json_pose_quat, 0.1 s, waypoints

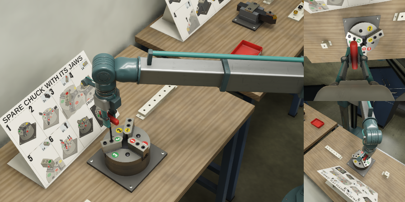R 648 -689 234, 0 0 -100, -100 3 0, 14. Base. Camera 1376 56 1390, -55 -43 -72, -61 79 -1
{"arm": {"position": [0.648, -0.689, 0.234], "rotation": [0.001, 0.696, -0.718, -0.001], "gripper": 0.014}, "base": [0.000, 0.000, 0.000]}

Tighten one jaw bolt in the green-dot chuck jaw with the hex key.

{"arm": {"position": [0.648, -0.689, 0.230], "rotation": [0.001, 0.549, -0.836, 0.000], "gripper": 0.000}}
